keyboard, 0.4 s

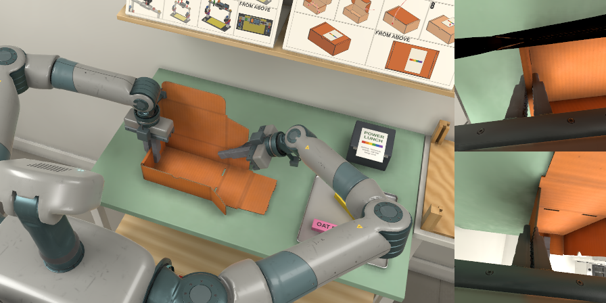R 2 1108 896, -78 55 28, -35 -1 -94, 2. L -206 1127 896, -2 100 1, 94 2 -35, 9. Base. Camera 1157, 1 78 63, 100 -1 0

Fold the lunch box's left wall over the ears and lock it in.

R> z34 L> x3
